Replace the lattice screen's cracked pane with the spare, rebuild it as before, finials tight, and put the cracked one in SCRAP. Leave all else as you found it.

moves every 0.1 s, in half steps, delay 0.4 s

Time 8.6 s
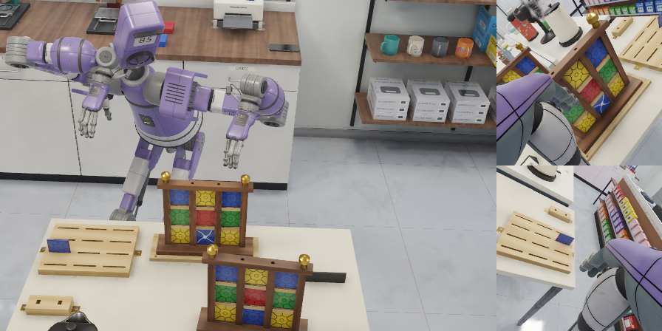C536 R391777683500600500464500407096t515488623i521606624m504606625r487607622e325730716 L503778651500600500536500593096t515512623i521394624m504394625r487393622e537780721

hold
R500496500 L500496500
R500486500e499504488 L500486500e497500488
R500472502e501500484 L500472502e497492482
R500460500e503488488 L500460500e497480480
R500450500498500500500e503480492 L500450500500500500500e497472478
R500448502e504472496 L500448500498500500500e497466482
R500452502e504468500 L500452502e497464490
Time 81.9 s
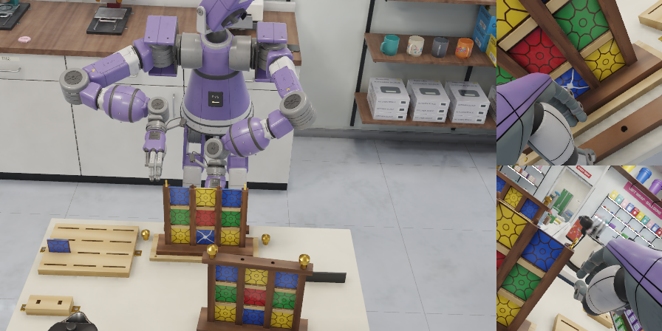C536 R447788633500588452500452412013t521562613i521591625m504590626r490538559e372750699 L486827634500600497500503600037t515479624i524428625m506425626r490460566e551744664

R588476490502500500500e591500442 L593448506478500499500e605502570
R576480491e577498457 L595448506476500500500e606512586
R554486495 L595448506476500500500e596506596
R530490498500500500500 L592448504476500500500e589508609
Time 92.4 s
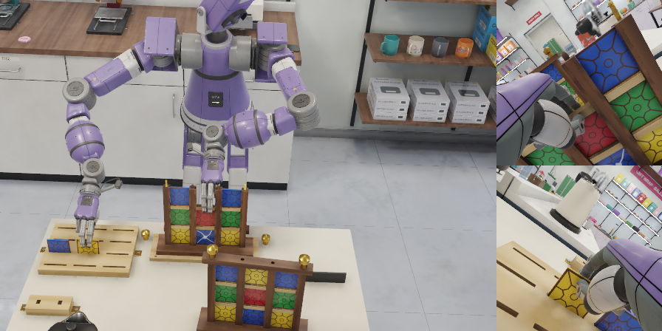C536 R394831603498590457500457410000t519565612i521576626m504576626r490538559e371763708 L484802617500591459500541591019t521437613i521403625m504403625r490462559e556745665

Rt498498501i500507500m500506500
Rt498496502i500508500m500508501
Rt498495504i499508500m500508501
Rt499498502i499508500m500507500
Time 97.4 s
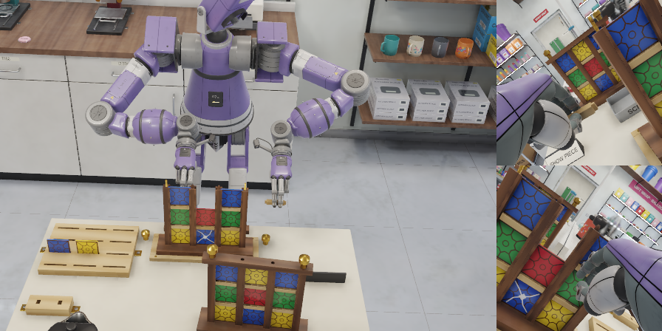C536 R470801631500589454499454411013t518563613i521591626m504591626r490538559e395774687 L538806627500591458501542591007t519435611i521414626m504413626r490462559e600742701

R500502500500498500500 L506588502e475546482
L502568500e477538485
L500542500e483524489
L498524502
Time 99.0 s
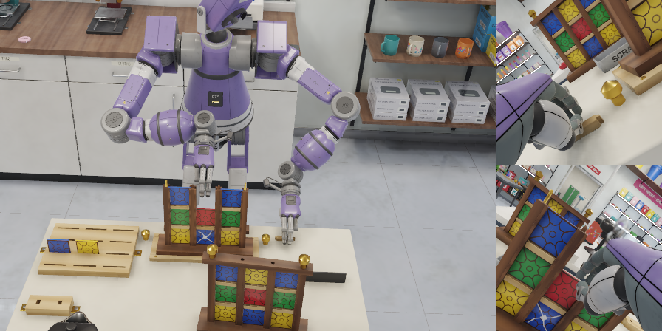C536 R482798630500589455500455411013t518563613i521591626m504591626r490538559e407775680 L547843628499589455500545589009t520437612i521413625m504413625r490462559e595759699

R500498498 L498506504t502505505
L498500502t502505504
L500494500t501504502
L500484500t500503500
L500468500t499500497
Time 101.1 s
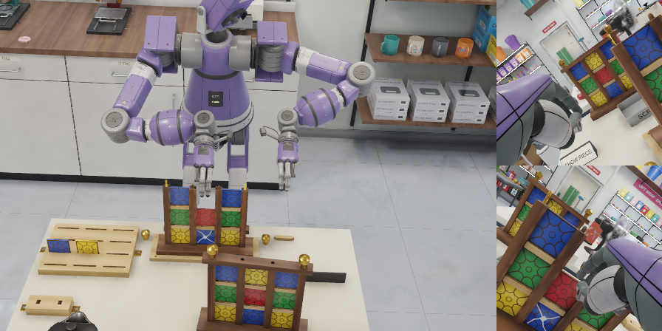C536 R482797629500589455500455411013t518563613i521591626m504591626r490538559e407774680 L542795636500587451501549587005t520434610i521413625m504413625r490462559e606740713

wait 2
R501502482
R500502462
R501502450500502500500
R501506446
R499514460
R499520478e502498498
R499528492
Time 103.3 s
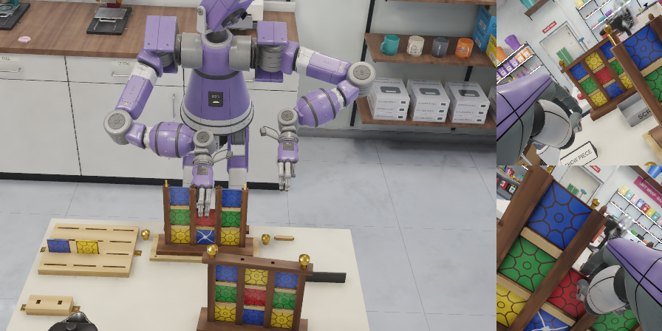C536 R482807616500589455499455411005t519565611i521585626m504585625r490538559e409776680 L542795636499587451501549587005t520434610i521413625m504413625r490462559e606740713

Rt501502500i499492499
Rt502503499m501498500
Rt502504499i499492499m501497500
Rt503504498m501496499
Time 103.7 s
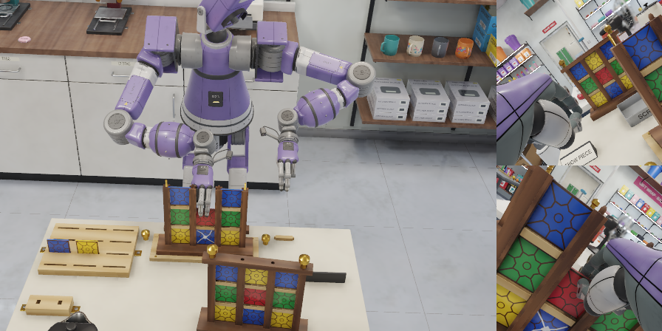C536 R482807616500589455499455411000t519565610i521578626m504579625r490538559e409776680 L542795636499587451501549587005t520434610i521413625m504413625r490462559e606740713

Rt503504499
R500500498 L496500498
R500488498 L482504497e490498475
R500470498 L466512496502498500500
R500442498 L441520494
R500422500e501466478 L419530491504500500500
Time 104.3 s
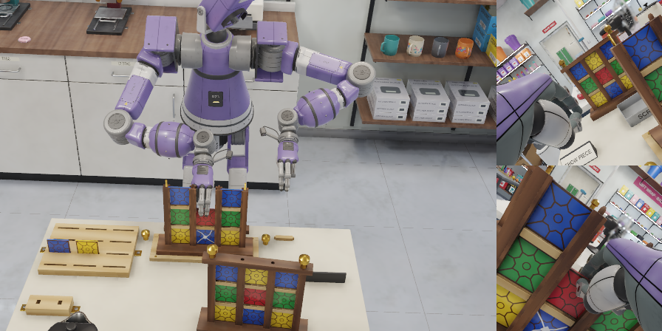C536 R482806616499589455499455411000t520566612i521577626m505577626r490538559e409776680 L541795636499587451501549587005t520434610i521413625m504413625r490462559e606740713

R500410498e500458474 L409532490504500500500
R500410498e504458476 L409532490504500500500
R502408500e506458476 L407532490504500500500
R500412500e509458477 L409530492504500500500e415534429
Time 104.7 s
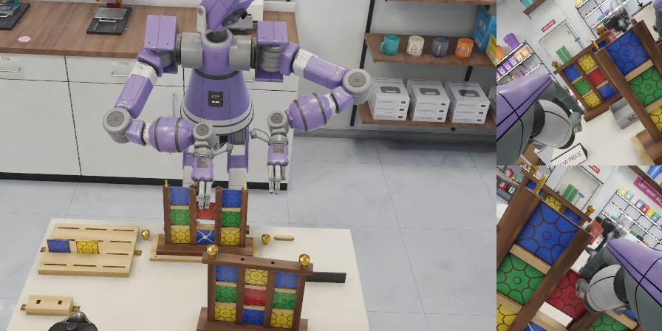C536 R482797616500589455499455411000t520566612i521577626m505577626r490538559e409773679 L532799635500588452500548588005t520434610i521413625m504413625r490462559e602742704

R498416500e509458479 L407532492504500500500e412534437
R494422498 L409532490504500500500e413534449
R472446494 L411530492504500500500e415532461
R445464487 L415528491504500502500e418530469
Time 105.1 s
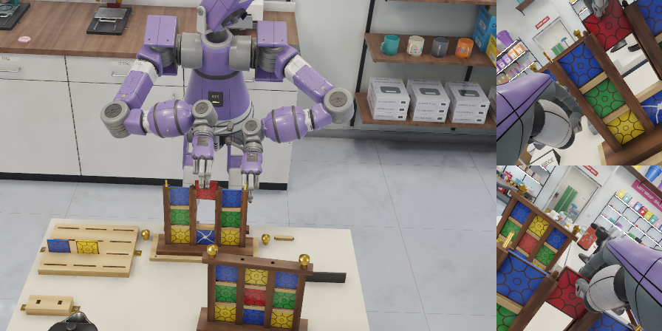C536 R482778615500589455499455411000t521566613i521577626m505577626r490538559e410764673 L511806633500589455500545589005t520434610i521413625m504413625r490462559e586750685

R417480481 L435522494e439522480
R401488480 L460514497502500500500
R392494479 L480504497
R399506480 L494502500
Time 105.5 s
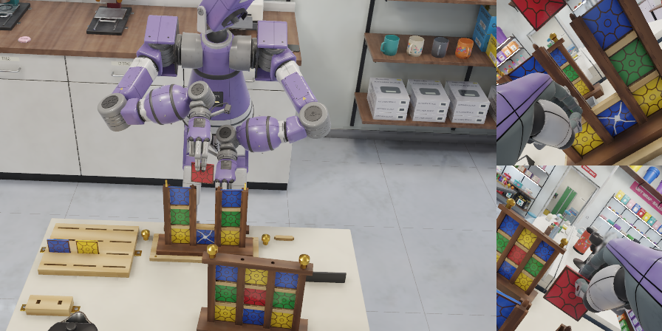C536 R478763615499589455499455411000t521566613i521577626m505576625r490538559e409756670 L491813631500591458500542591005t520434610i521413625m504413625r490462559e566758673

R403528482500500504500
R411552484500500506500e440502558
R423572487500500506500
R435584490500500506500
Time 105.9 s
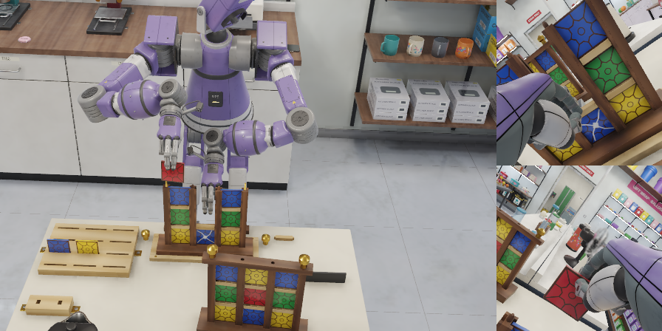C536 R456761610500589455499455411000t521566613i521577626m505576625r490538559e392754679 L483815630500591459500541591005t520434610i521413625m504413625r490462559e556761670

R439590490502500506500
R439592490502500506500
R439592492501500508500
R443592492501500508500e488514529
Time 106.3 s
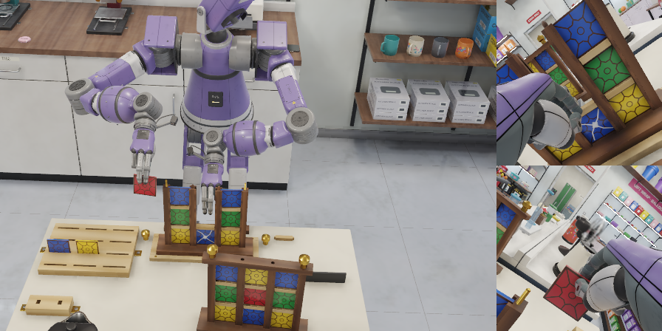C536 R437773607496590456501456410000t521566613i521577626m505576625r490538559e378755692 L483816630500591459500541591005t520434610i521413625m504413625r490462559e556761670

R453592493500500506500e495516522
R464594494500500504500e503524516
R478590497
R488588501
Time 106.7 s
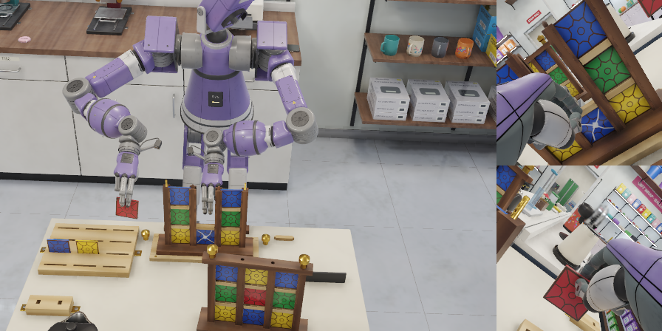C536 R424794605491590457504457410000t521566613i521577626m505576625r490538559e374760701 L483816630500591459500541591005t520434610i521413625m504413625r490462559e556761670

R496566500
R498546500
R500526500
R500512500
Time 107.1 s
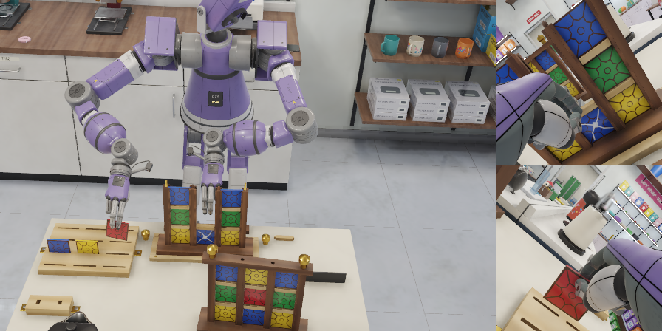C536 R417814604489590457505458410000t521566613i521577626m505576625r490538559e374765705 L483816630500591459500541591005t520434610i521413625m504413625r490462559e556761670

hold
hold
hold
hold
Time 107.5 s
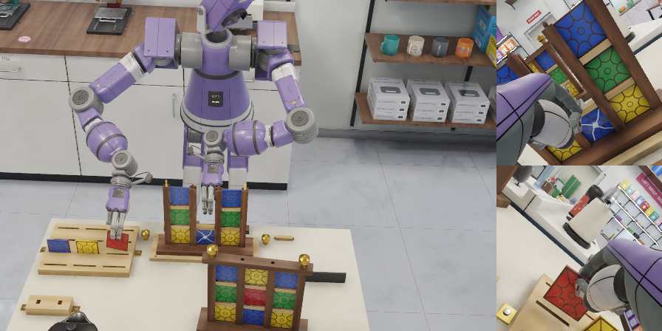C536 R416823604489590457505457410000t521566613i521577626m505576625r490538559e376770706 L483816630500591459500541591005t520434610i521413625m504413625r490462559e556761670

Lt499503502i500492500m500492500
R500500500 Lm500489500
Li500493500
Lt499501501i500496500
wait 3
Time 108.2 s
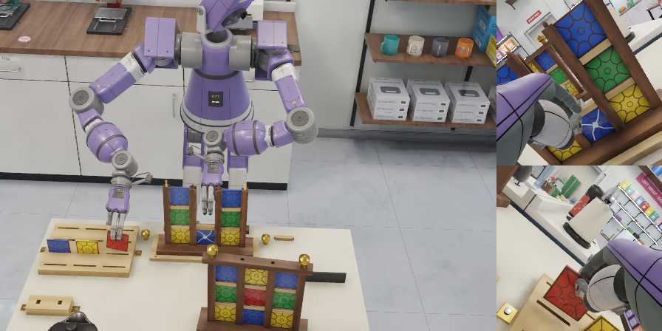C536 R417823604489590457505457410000t521566613i521577626m505576625r490538559e377770706 L483816630500591459500541591014t519436612i521407625m504407625r490462559e556761670

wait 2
R498506498506488500500 L501502478
R494510496512480499500 L503502458
R494508494508486498500 L503504448500502500500
R498508494 L503508448e498490494
R500510494 L502516464500502500500
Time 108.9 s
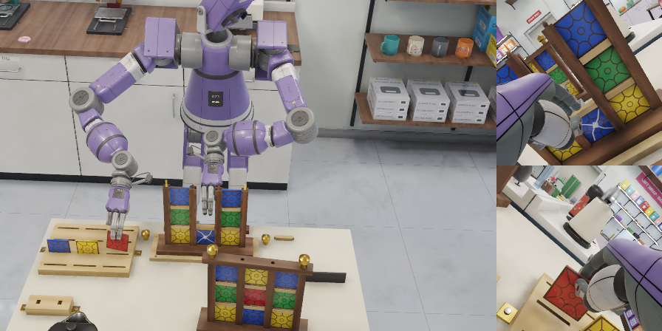C536 R417823604490590458506458409000t521565613i521577626m505576625r490538559e377770706 L483816630500591459500541591019t518437613i521403625m504403625r490462559e556761670

R500508494 L501524480
R502504498 L499524490
R504504502 L500518494
R502506502500500498500 L500510498
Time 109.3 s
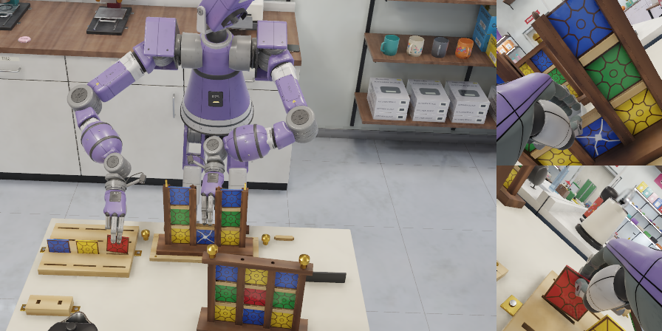C536 R416826603494592461513462408000t521565613i521577626m505576625r490538559e376768705 L484817619500591459501541591019t518437613i521403625m504403625r490462559e556760669

R498510500500500494500
R494512500499500490500
R492516501501500486500
R490514501501500486500
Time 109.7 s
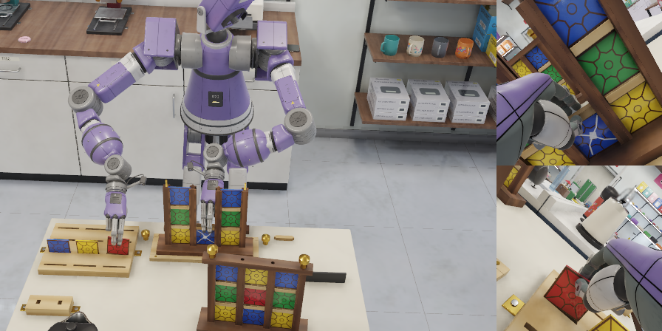C536 R416827603495592461513462408000t521565613i521577626m505576625r490538559e376769704 L484822617500591459501541591019t518437613i521403625m504403625r490462559e555762670

R492510501499500490500
hold
R500502500500500498500
hold
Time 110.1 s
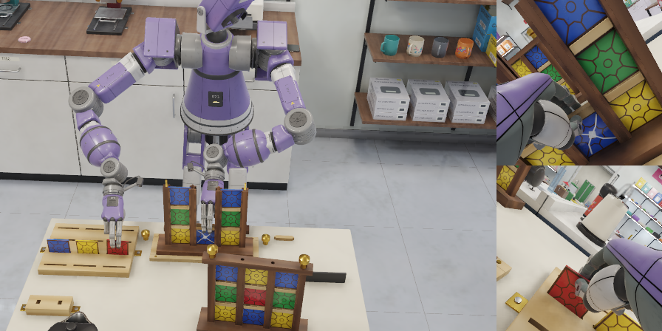C536 R415830603502592461510461408000t521565613i521577626m505576625r490538559e376770705 L484822617500591459501541591019t518437613i521403625m504403625r490462559e555762670

hold
hold
hold
hold
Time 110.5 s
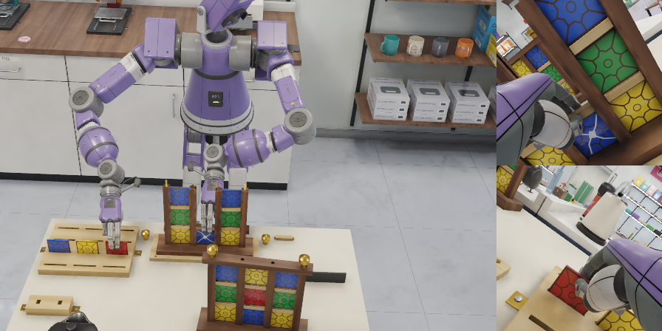C536 R415831603506592461509461408000t521565613i521577626m505576625r490538559e376771706 L484822617500591459501541591019t518437613i521403625m504403625r490462559e555762670

R502500500
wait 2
Rt499497500i500507500m500506500
Rt499495500i499508500m500507501
Ri499508500m501508501
Rt499497500i500508499m500507500
Rt500501500i501507500m500505500
Rm499505499
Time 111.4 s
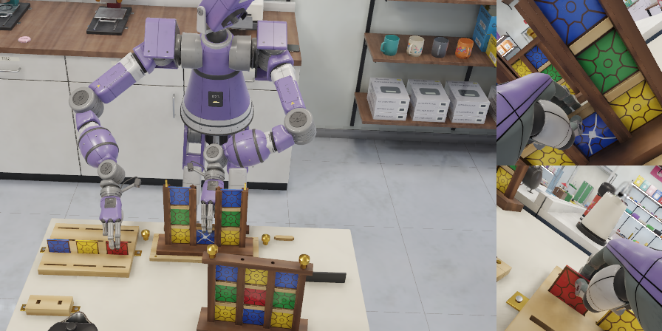C536 R415831603506592461509461408000t521565612i521578626m505577625r490538559e376771706 L484822617500591459501541591019t518437613i521403625m504403625r490462559e555762670

Ri501501500m499504499
hold
hold
Lt501497497i500508500m500510500
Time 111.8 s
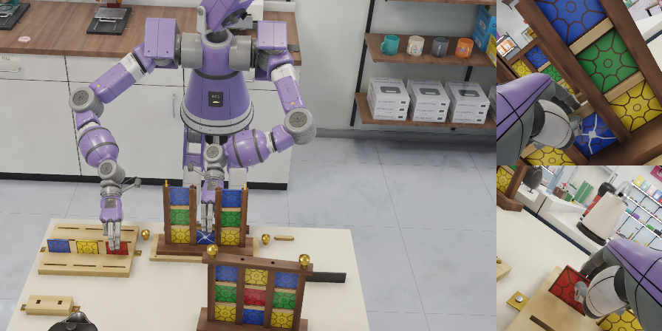C536 R415831603506592461509461408012t520561612i520589625m505587626r490538559e376771706 L484822617500591459501541591019t518437613i521403625m504403625r490462559e555762670

hold
Li500508500m500508500
Li500504500m500503500
Lt501497499i500505500m500503500
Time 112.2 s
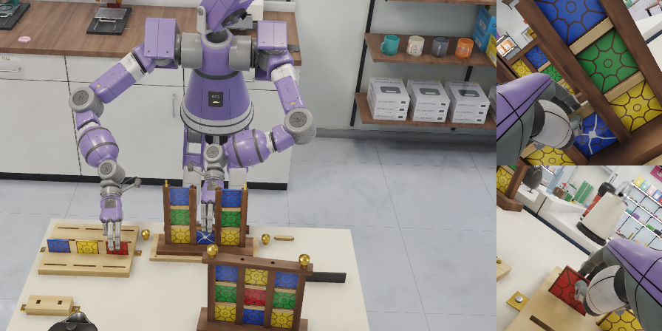C536 R415831603506592461509461408013t520563613i521590625m504591625r490538559e376771706 L484822617500591459501541591019t518437613i521403625m504403625r490462559e555762670

Lt502496498i500507500m500504500
Lt503495497i500508500m500505500
Lt503494496i500508500
Lt503493494i500508500m500505499
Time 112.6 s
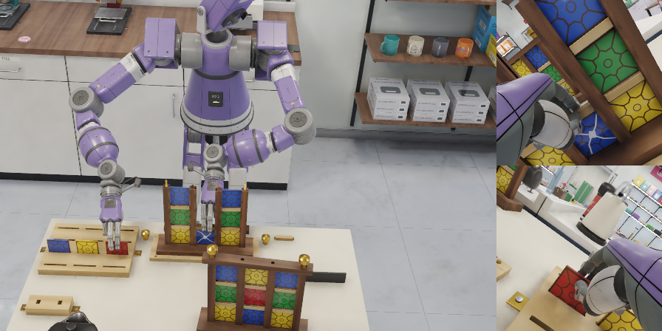C536 R415831603506592461509461408013t520563613i521590625m504591625r490538559e376771706 L484822617500591459501541591009t519435611i521411625m504412625r490462559e555762670

Lt503492493i500508500m500504499
hold
hold
hold
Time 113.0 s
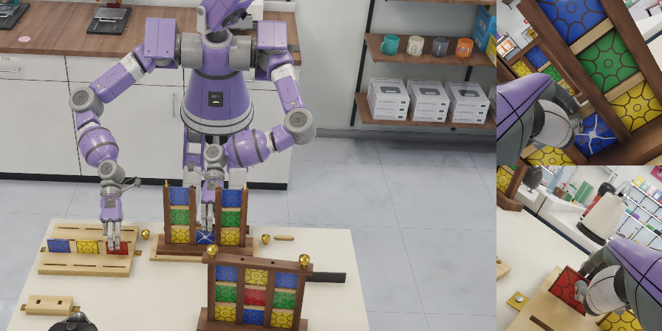C536 R415831603506592461509461408013t520563613i521590625m504591625r490538559e376771706 L484822617500591459501541591007t520435611i521413625m504414626r490462559e555762670

R500496502 L500486502
R500488504 L500468502
R498470504 L500450500e507470492
R498454502 L500440500e509462489
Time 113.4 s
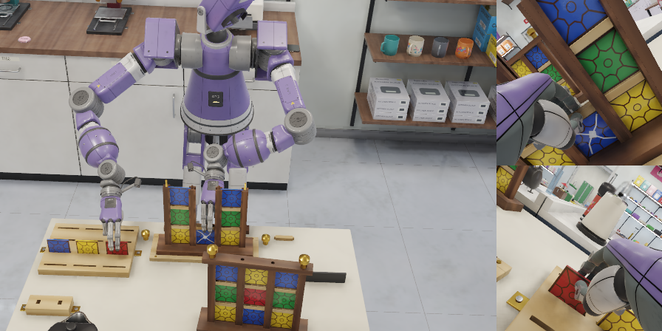C536 R415831603506592461509461408013t520563613i521590625m504591625r490538559e376771706 L484822617500591459501541591006t521435611i521413625m504414625r490462559e555762670

R494438500e478456497 L498436500e509464491
R482430499500502500500 L498434500e510466493
R452444499498504500500 L500432500e510464493
R424472503498504500500 L500432500e508464496
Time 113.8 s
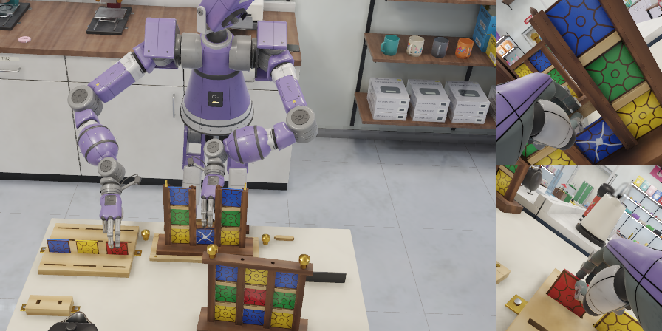C536 R415827604506592461509461408013t520563613i521590625m504591625r490538559e375769707 L484816617500591459501541591006t521435611i521413625m504414625r490462559e556759669

R404486502496506502500 L500434500e506466496
R396486501496508502500 L498434500e506464496
R396492503496508500500 L500438500e504466496
R396492503496508500500 L500432500e506462498
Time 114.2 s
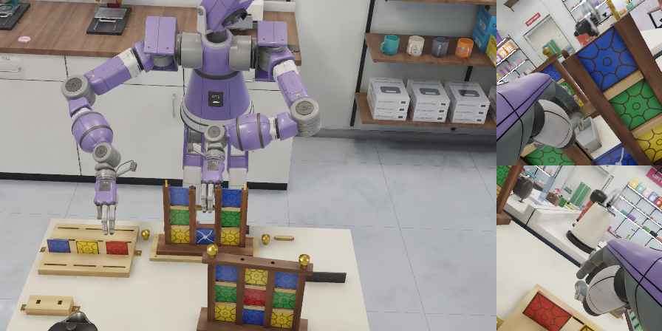C536 R410814604505592460507460409013t520563613i521590625m504591625r490538559e370760708 L484801617500591459501541591006t521435611i521413625m504414625r490462559e558751667

R408516504496506500500 L506436502e510464499
R428538501496506500500 L518444503e520468505
R456550501 L547462507e545478517
R486540499 L571476514e570486534
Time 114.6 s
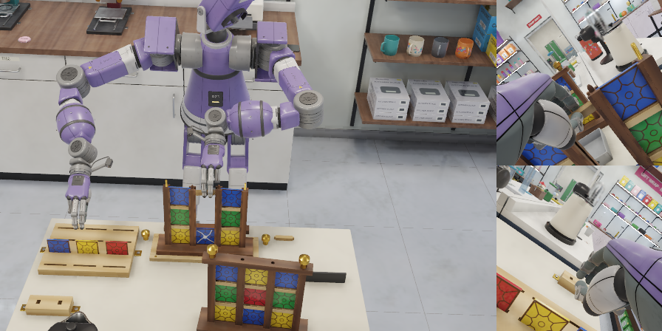C536 R388811604502590457503457410013t520563613i521590625m504591625r490538559e365754714 L484787617500591459501541591006t522435611i521413625m504414625r490462559e559743666

R500526500 L591488520e587490549
L602490522e594490562
L606500521e595498574
L605512519e587504583
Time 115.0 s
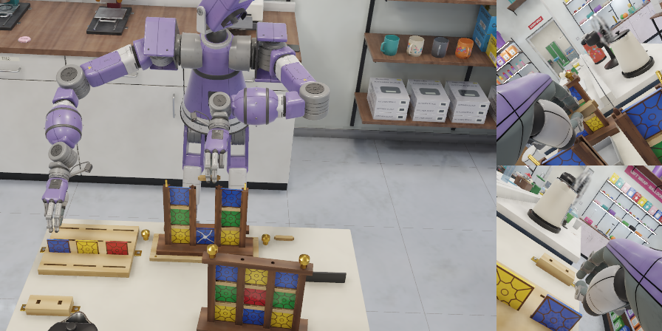C536 R372818605500590456499456410013t520563613i521590625m504591625r490538559e365756716 L488775618500591459501541591006t522435611i521413625m504414625r490462559e565736668

L595534516e573512582
L589552514e563520582
L581566511e549522575
L577576509498498500500e538522568
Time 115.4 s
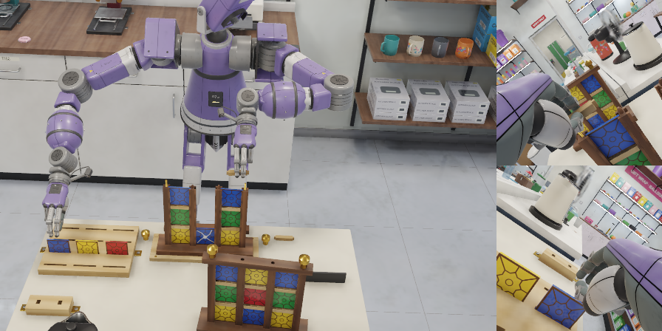C536 R372821605500590455499455410013t520563613i521590625m504591625r490538559e366759715 L510773622500591459501541591006t522435611i521413625m504414625r490462559e585735681

L573576507
L575580509
L573578509
L573578507498500500500
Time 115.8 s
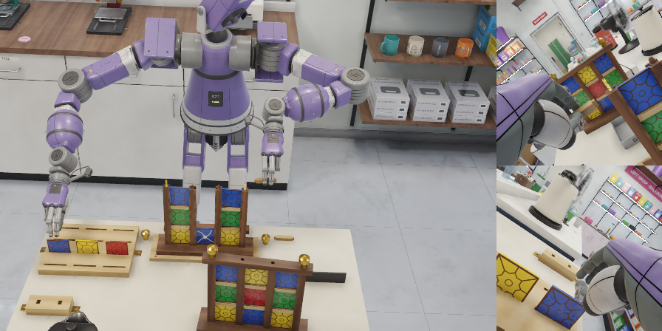C536 R372821605500590455499455410013t520563613i521590625m504591625r490538559e366759715 L530783625500591459501541591006t522435611i521413625m504414625r490462559e599739699

L573578507
L571580510
L565584508
L555590507e496522496
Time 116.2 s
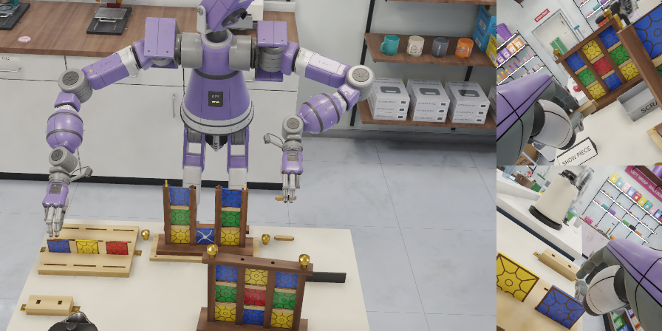C536 R372821605500590455499455410013t520563613i521590625m504591625r490538559e366759715 L547801627500591458501542591006t522435611i521413625m504414625r490462559e605743712

L536598504e487534479
L518596501e480544471
L506584502e478544473
L500564500e481538479
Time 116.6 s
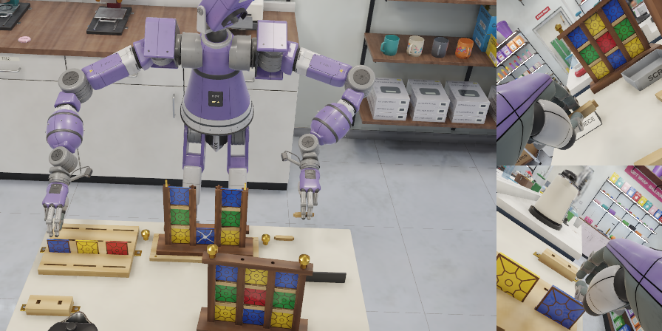C536 R372821605500590455499455410013t520563613i521590625m504591625r490538559e366759715 L562818629500591458501542591006t522435611i521413625m504414625r490462559e607746718

L500540500e487526485
L500522500
hold
hold
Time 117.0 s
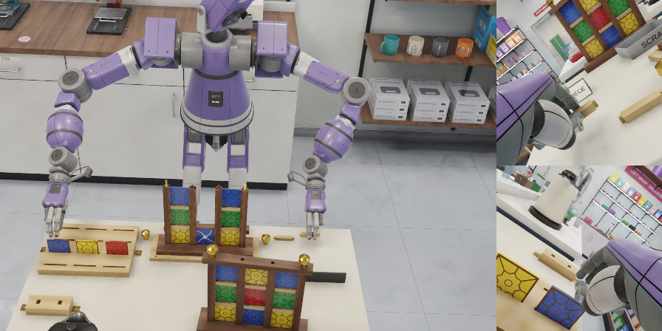C536 R372821605500590456499456410013t520563613i521590625m504591625r490538559e366759715 L567839629499591458501542591006t522435611i521413625m504414625r490462559e603754713

L500502500
hold
Lt499501501i500492500m500492500
Lt498502502i500491500m500481499
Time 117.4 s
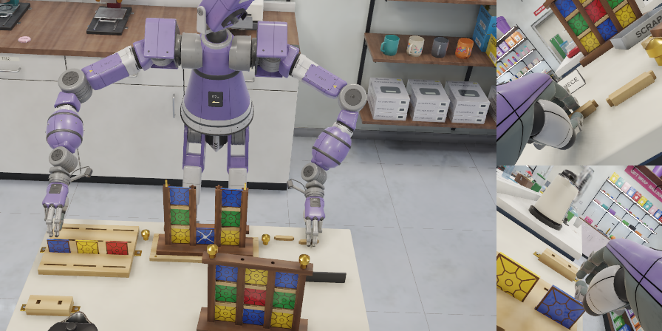C536 R372821605500590455499455410013t520563613i521590625m504591625r490538559e366759715 L567845629500590457501543590006t522435611i521413625m504414625r490462559e601758711

Lt497503502i500490499m500480499
Lt499501501i500492499m500490499
Li500497500m500503500
Lt501499499i500501501m500507501
Lt501499499m500506501
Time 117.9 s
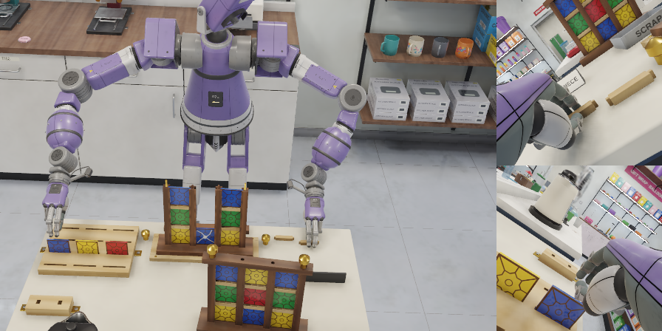C536 R372821605500590456499456410013t520563613i521590625m504591625r490538559e366759715 L567845629500591457501543591017t520436612i521406625m504401625r490462559e601758711

hold
hold
hold
R500512496 L500494502
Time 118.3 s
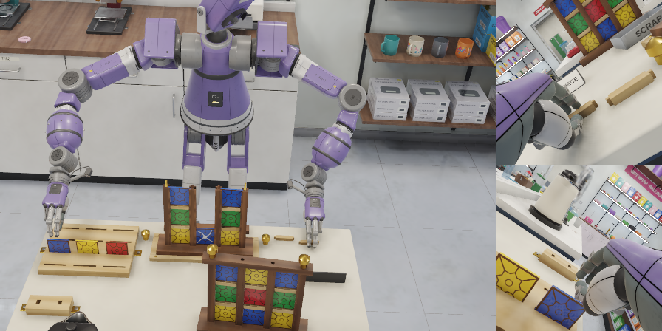C536 R372821605500590455499455410013t520563613i521590625m504591625r490538559e366759715 L567845629500591458501542591020t520436612i521402625m504401625r490462559e601758711

R500524494 L498486504
R500530496 L500472504
R500532498 L498458502
R500528500 L484444501498500500500
R500528500 L466434504
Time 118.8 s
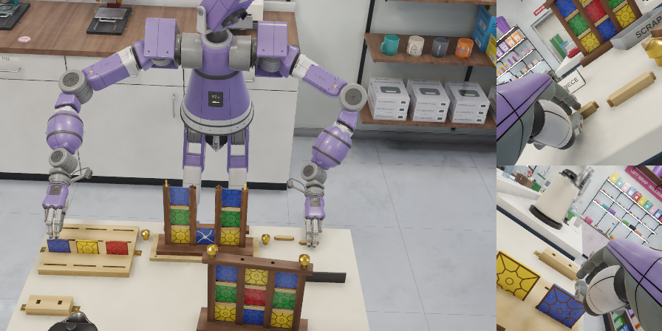C536 R372823604500590456499456410013t520563613i521590625m504591625r490538559e367760715 L567844630500591458501542591018t520436611i521403626m504402625r490462559e601758711

R500522498 L440438508496500500500
R500516496 L418450509496500500500e493498480
L408456510496500500500e486506467
L406456510496500500500e482512461
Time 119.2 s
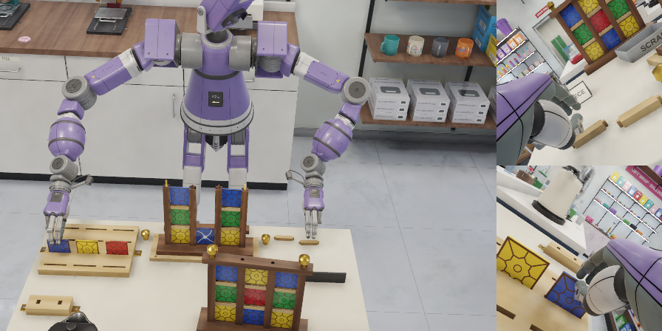C536 R372829604500590455499455410013t520563613i521590625m504591625r490538559e369765714 L565834630500590457500543590018t520436611i521403626m504402625r490462559e604753714

L406458510496500500500e475520457
L406460508494500500500e469522450
L404468504
L398476500
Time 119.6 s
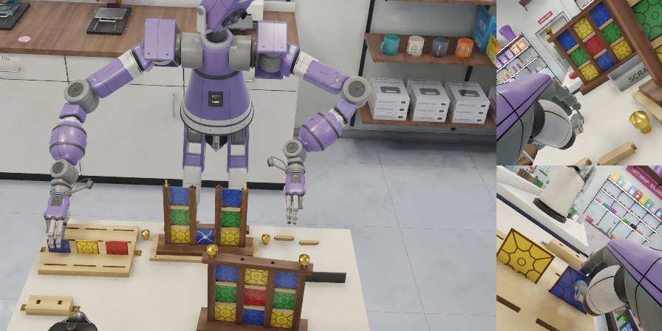C536 R372832603500590456499456410013t520563613i521590625m504591625r490538559e371767713 L547823632500589454500546589018t521436611i521403626m504402625r490462559e603752711

L398486496
L397496492502500500500e423536429
L401506488e416530433
L397510484504500500500e410532442
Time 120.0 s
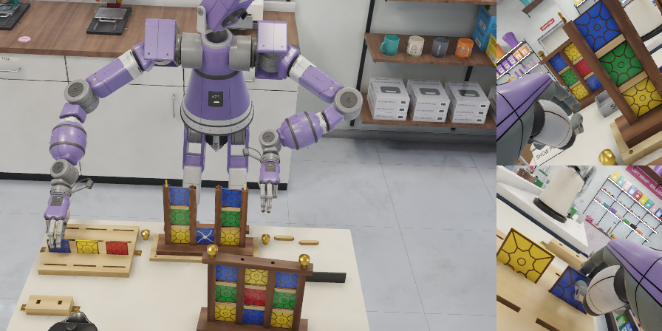C536 R372832603500590456499456410013t520563613i521590625m504591625r490538559e371767713 L526814634500587451500549587018t521436611i521403626m504402625r490462559e596757700

L403512484504500500500e411530454
L407514486504500500500e413528461
L427510489e432520474
L453506493502500500500e457510485
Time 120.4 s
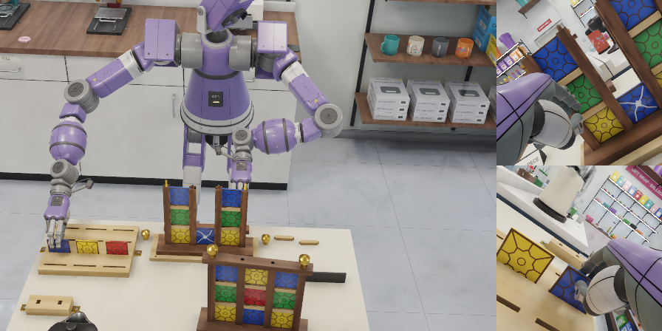C536 R372832603500590455499455410013t520563613i521590625m504591625r490538559e371767713 L503814632500588453500547588018t521436611i521403626m504402625r490462559e579765685

L476504498
R500500500
L500500500
hold
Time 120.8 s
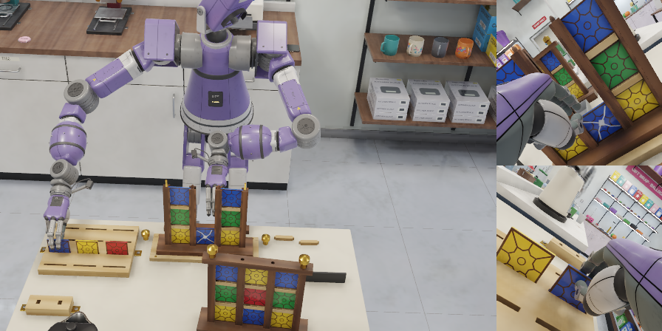C536 R372832603500590456499456410013t520563613i521590625m504591625r490538559e371767713 L485817630500589455500545589018t521436611i521403626m504402625r490462559e561771677

Rt501503497i500493500m500494500
Ri500492500
Rt501503498i500492500m500494500
Ri500493500m500495500
Ri500494500m500495500
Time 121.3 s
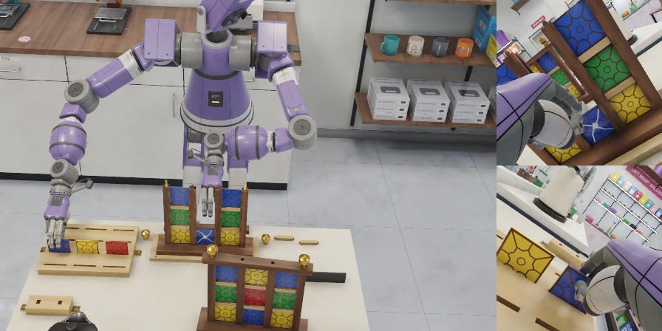C536 R372832603500590455499455410013t520563612i521590625m504591625r490538559e371767713 L483817629500590455500545590018t521436611i521403626m504402625r490462559e558772676

Ri500494500m500495500
Ri500494500m500495500
Rt499501500i499494500m500496500
Rt499502499i499493499
